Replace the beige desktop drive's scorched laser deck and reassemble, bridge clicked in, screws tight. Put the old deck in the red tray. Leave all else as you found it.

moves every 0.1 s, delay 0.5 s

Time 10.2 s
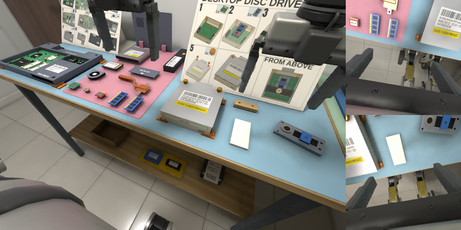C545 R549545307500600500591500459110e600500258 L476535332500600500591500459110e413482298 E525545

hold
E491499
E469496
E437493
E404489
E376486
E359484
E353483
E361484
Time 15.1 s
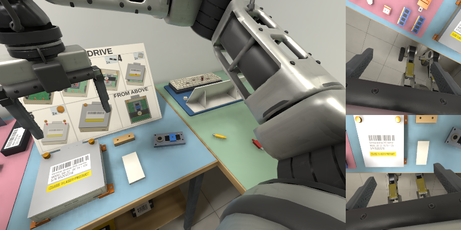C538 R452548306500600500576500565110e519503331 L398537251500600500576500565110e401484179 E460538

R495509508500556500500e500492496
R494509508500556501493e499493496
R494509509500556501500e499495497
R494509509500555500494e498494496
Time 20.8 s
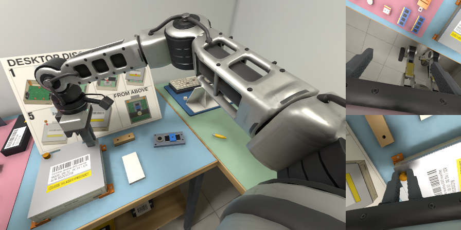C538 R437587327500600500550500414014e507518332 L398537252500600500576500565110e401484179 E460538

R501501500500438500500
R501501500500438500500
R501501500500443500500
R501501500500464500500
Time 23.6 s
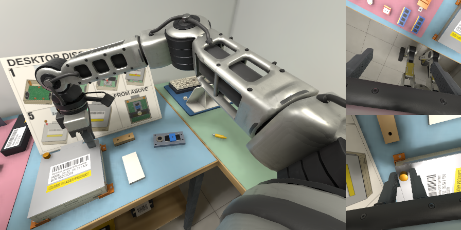C538 R437587327500600500526500403024e507516331 L398537252500600500576500565110e402484179 E460538

R500500500500559500500
R500500499500558500500
R500500499499558500500
R500499500500559500500e497489494
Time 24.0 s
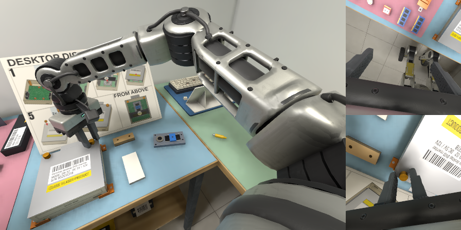C538 R437587327500600500444500417024e506514330 L398537251500600500576500565110e401484179 E460538

R500500501500559500500
R500500500500558500500
R500500500499558500500
R500499500500555500484
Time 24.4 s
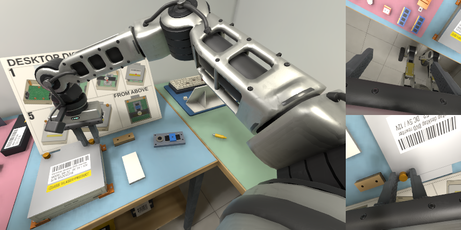C538 R437587327500600500401500488024e506510329 L398537251500600500576500565110e402484179 E460538

R500500500500535500500
R500500500500513500500
hold
R500500500500496500500
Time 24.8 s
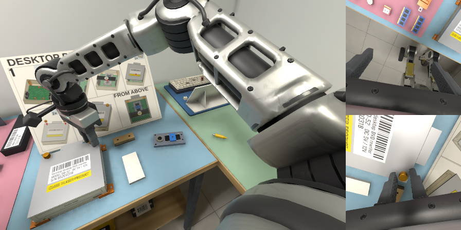C538 R437587327500600500427500568024e504506326 L398537251500600500576500565110e402484179 E460538

R500500500500475500500
R500500500500452500500
R500500500500441500500e502508505
R500500500500440500500
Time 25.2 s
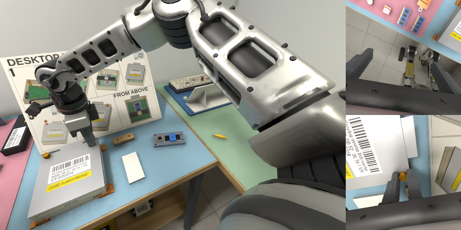C538 R437587327500600500451500587014e504505325 L398537252500600500576500565110e402484179 E460538

R500500500500439500500
R500500500500439500500
R500500500500439500500
R500500500500439500500
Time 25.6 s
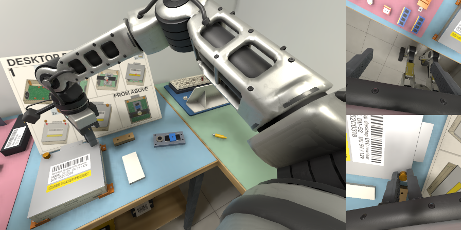C538 R437587327500600500412500547014e505507327 L398537251500600500576500565110e402484179 E460538

R500500500500439500500
R500500500500439500500
R500500500500439501500e502505503
R500500500500439501500
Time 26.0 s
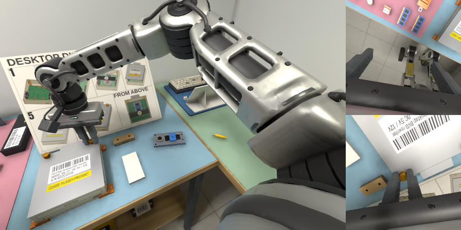C538 R437587327500600500408500460014e506512329 L398537251500600500576500565110e402484179 E460538

R500500500500439500500
R500500500500439500500
R500500500500439500500
R500500500500439500500
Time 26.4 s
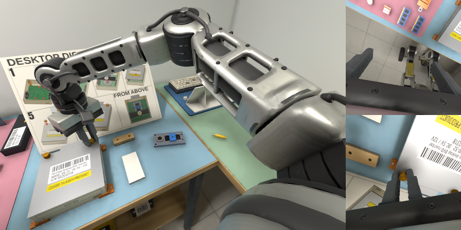C538 R437587327500600500474500404014e507515331 L398537252500600500576500565110e402484179 E460538

R500500500500439501500e503504502
R500500500500439501500
R500500500500439500500
R500500500500439500500
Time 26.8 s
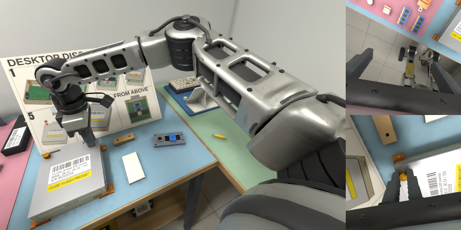C538 R437587327500600500559500419014e507519332 L398537251500600500576500565110e401484179 E460538

R500500500500439500500
R500500500500439500500e502503501
R500500500500439500500
R500500500500443500500
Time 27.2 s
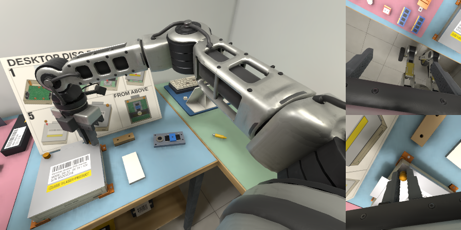C538 R437587327500600500600500496014e508521333 L398537251500600500576500565110e401484179 E460538

R500500500500464500500
R500500500500486500500
hold
hold
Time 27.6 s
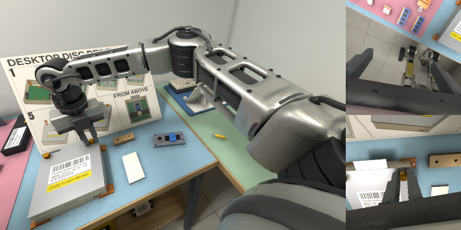C538 R437587327500600500566500575014e508523333 L398537252500600500576500565110e402484179 E460538

R500500500500501500510
hold
hold
hold
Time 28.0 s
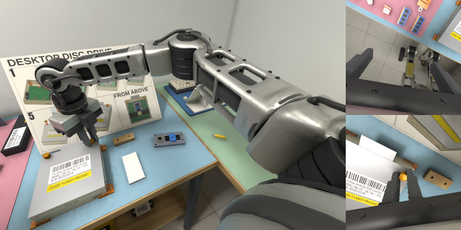C538 R437587327500600500538500592014e508524333 L398537251500600500576500565110e401484179 E460538

R500500500500503500500
R500500500500523500500
R500500500500544500500e500494499
R500500500500554500500
R500500500500556500500
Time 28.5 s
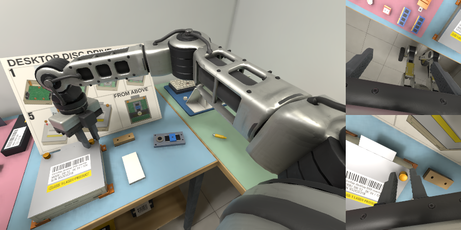C538 R437587327500600500539500592024e508524333 L398537251500600500576500565110e401484179 E460538

R500501500500556500500
R500500500500556500500
R500500500500557500500
R500500500500557500500e500492498
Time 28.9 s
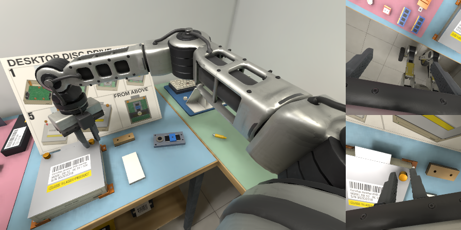C538 R437587327500600500573500568024e508522333 L398537251500600500576500565110e401484179 E460538

R500500500500556500500
R500499500500556500500
R500500500500556500500
R500500500500556500500
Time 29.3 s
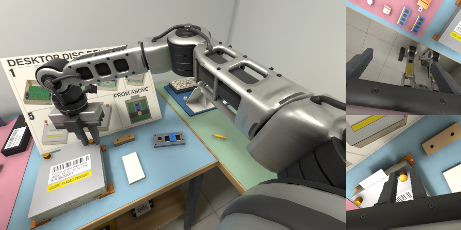C538 R437588327500600500600500492024e508521333 L398537251500600500576500565110e401484179 E460538

R500500500500557500500
R500500500500557500500e498491497
R500500500500556500500
R500500500500556500500
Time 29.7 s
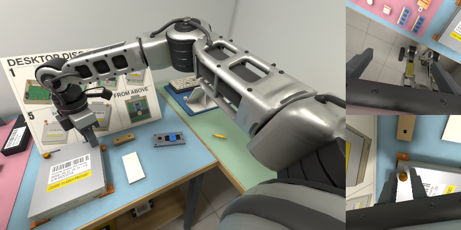C538 R437587327500600500561500421024e507518332 L398537251500600500576500565110e402484179 E460538

R500500500500556500500
R500500500500556500500
R500500500500556500500
R499499500500557500500e497489494
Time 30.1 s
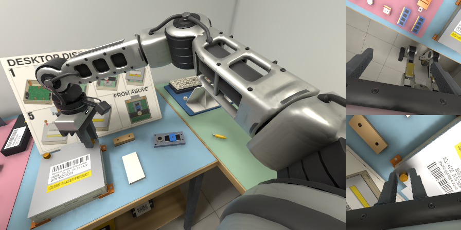C538 R437587327500600500483500401024e507515331 L398537252500600500576500565110e401484179 E460538

R500500500500557500500
R500500500500556500500
R500500500499556500500
R500499500500556500500
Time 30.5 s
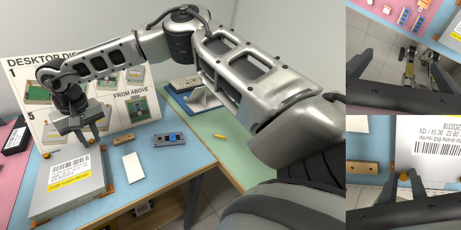C538 R437588327500600500416500445024e506513330 L398537251500600500576500565110e401484179 E460538

R500500500500556499500
R500500500500553500484
R500500500500534500500
hold
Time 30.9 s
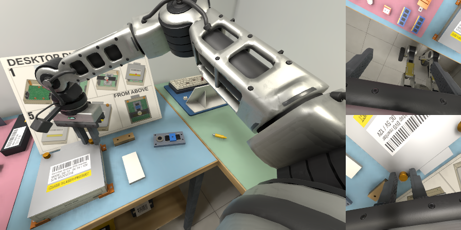C538 R437587327500600500403500525024e505508327 L398537251500600500576500565110e402484179 E460538

hold
R500500500500496500500
R500500500500475500500
R500500500500453500500e503506505
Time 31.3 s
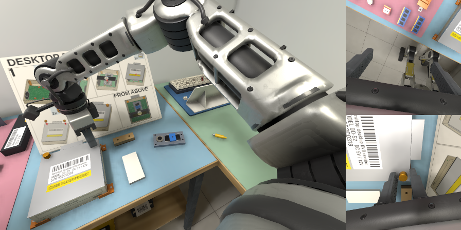C538 R437587327500600500448500586015e504505325 L398537252500600500576500565110e402484179 E460538

R500500500500441500500
R500500500500439500500
R500500500500439500500
R500500500500439500500
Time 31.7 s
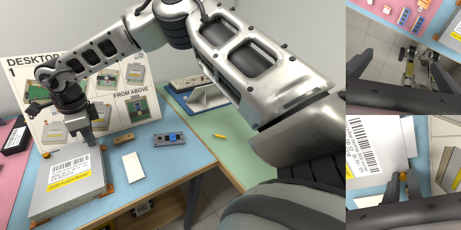C538 R437587327500600500447500585014e504506326 L398537251500600500576500565110e402484179 E460538

R500500500500439500500
R500500500500439500500
R500500500500439500500e502507503
R500500500500439500500
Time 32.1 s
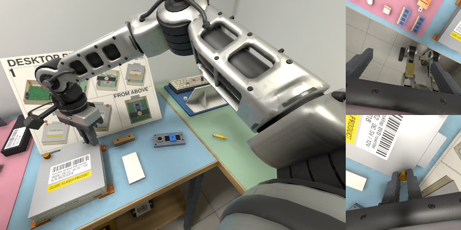C538 R437587327500600500401500516014e505510328 L398537251500600500576500565110e401484179 E460538

R500500500500439500500
R500500500500439500500
R501500500500439500500
R501500500500439500500e503504502
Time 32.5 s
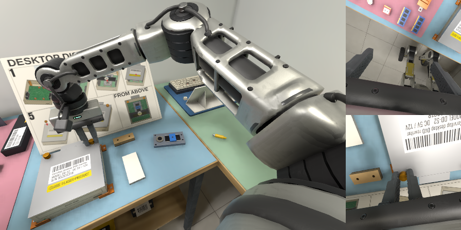C538 R437587327500600500426500433014e506514330 L398537251500600500576500565110e401484179 E460538

R500500500500439500500
R500500500500439500500
R500500500500439501500
R500500500500439500500
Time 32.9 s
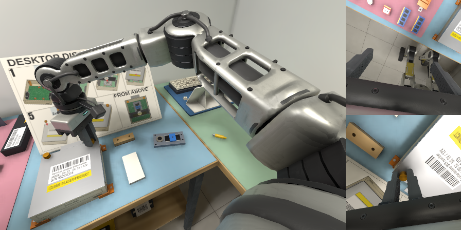C538 R437587327500600500506500400014e507517332 L398537251500600500576500565110e401484179 E460538

R500500500500439500500
R500500500500439500500e502503501
R500500500500439500500
R500500500500439500500
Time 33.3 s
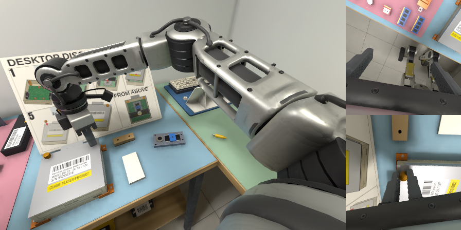C538 R437587327500600500582500443014e508520332 L398537251500600500576500565110e402484179 E460538

R500500500500439500500
R500500500500443500500
R500500500500464500500
hold
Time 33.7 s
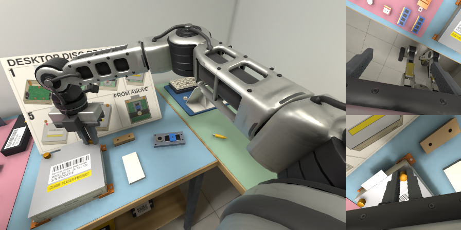C538 R437587327500600500596500528014e508522333 L398537251500600500576500565110e402484179 E460538

R500500500500498500500
hold
hold
R500500500500500500510
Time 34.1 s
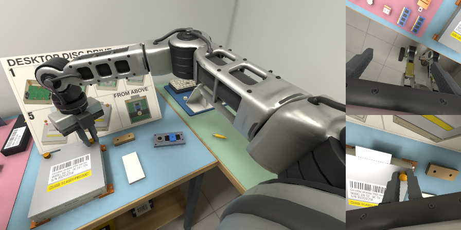C538 R437587327500600500544500590014e508524333 L398537251500600500576500565110e402484179 E460538

hold
hold
hold
R500500500500504500500
R500500500500525500500e499495499
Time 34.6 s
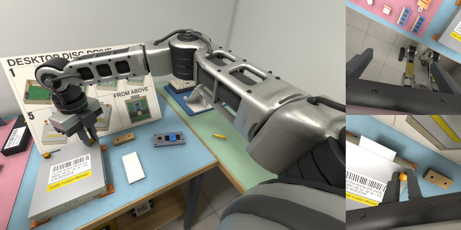C538 R437587327500600500540500592014e508524333 L398537251500600500576500565110e402484179 E460538

R500500500500547500500
R499500500500558500500
R500501499499561500500
R500500500500561500500
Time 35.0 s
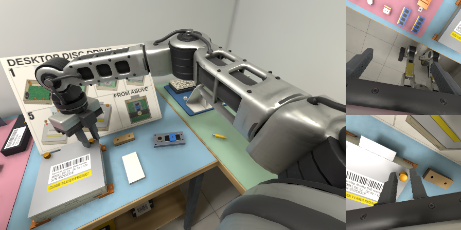C538 R437587327500600500541500591024e508524333 L398537251500600500576500565110e402484179 E460538

R500499500500561500500e500491498
R500500500500561500500
R500500500500561500500
R500500500500561500500
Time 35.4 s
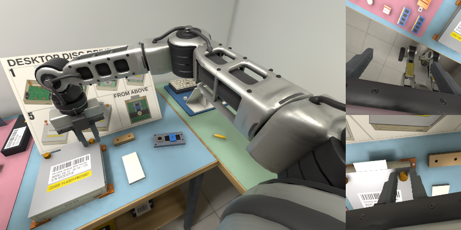C538 R437587327500600500593500536024e508522333 L398537251500600500576500565110e402484179 E460538

R500499500500561500500
R500500500500561500500
R500500500500561500500e498491497
R500500500500561500500
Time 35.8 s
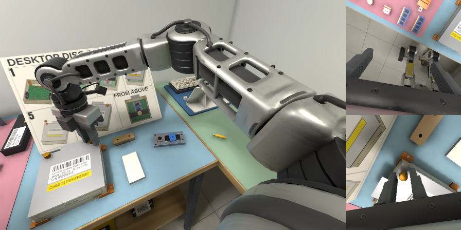C538 R437587327500600500587500450024e508519332 L398537251500600500576500565110e402484179 E460538

R500500500500561500500
R500500500500561500500
R500500500500561500500
R500500500500561500500
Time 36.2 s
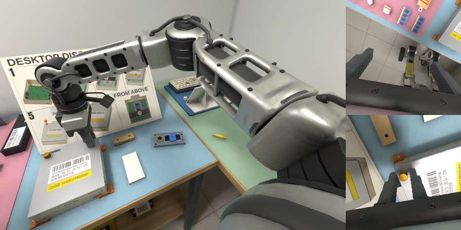C538 R437587327500600500515500401024e507517331 L398537251500600500576500565110e402484179 E460538

R500500500500561500500e497490495
R499499500500561500500
R500500499500560500500
R500500500500561500500
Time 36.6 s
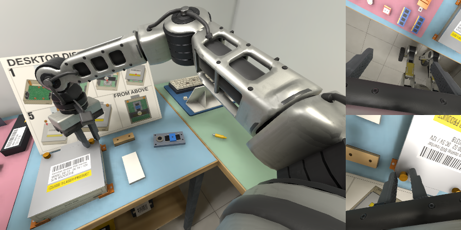C538 R437587327500600500432500427024e507514330 L398537252500600500576500565110e402484179 E460538

R500500500499561500500
R500499500499561500500e496488493
R500500500500557500484
R500500500500536500500
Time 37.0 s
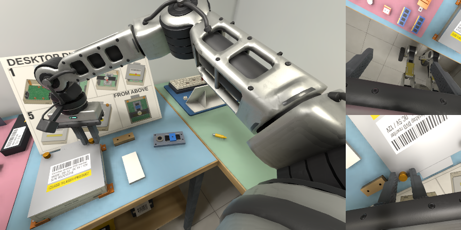C538 R437587327500600500400500507024e506510328 L398537251500600500576500565110e402484179 E460538

R500500500500513500500
hold
R500500500500496500500
R500500500500475500500
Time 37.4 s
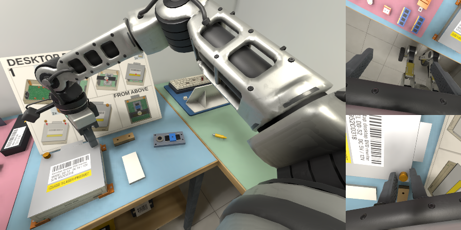C538 R437587327500600500442500581016e504505326 L398537252500600500576500565110e402484179 E460538

R500500500500452500500
R500500500500441500500
R500500500500440500500
R500500500500439500500
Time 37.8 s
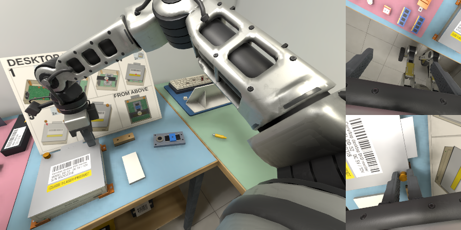C538 R437587327500600500450500587014e504505325 L398537251500600500576500565110e401484179 E460538

R500500500500439500500
R500500500500439500500
R500500500500439500500e502506503
R500500500500439500500
